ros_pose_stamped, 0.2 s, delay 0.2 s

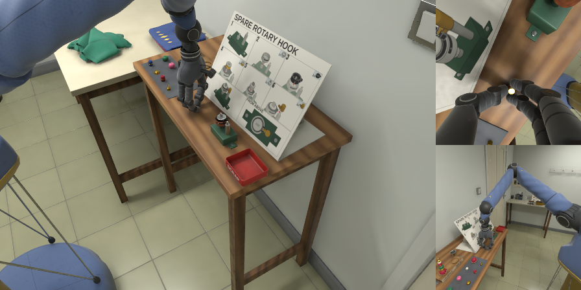R 559 -544 22, -2 1 -100, -96 29 2, 0, tips 0 -11 176, 15 12 178, -15 6 177. Base. Camera -296 -925 738, 67 24 -70, 30 -95 -4
pose: {position: {x: 0.5588, y: -0.5443, z: 0.0223}, orientation: {x: 0.598, y: -0.802, z: -0.010, w: 0.006}}
gripper: {position: 0.0000}
thumb: {thumb_x: 0.0000, thumb_y: -0.0111, thumb_z: 0.1758}
index: {index_x: 0.0152, index_y: 0.0121, index_z: 0.1776}
middle: {middle_x: -0.0152, middle_y: 0.0064, middle_z: 0.1766}
base: {forward: 0.0000, left: 0.0000, turn_left: 0.000}

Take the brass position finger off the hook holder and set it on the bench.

pose: {position: {x: 0.5584, y: -0.5441, z: 0.0181}, orientation: {x: 0.598, y: -0.802, z: -0.008, w: 0.006}}
gripper: {position: 0.0071}
thumb: {thumb_x: 0.0000, thumb_y: -0.0184, thumb_z: 0.1735}
index: {index_x: 0.0152, index_y: 0.0180, index_z: 0.1761}
middle: {middle_x: -0.0152, middle_y: 0.0054, middle_z: 0.1766}
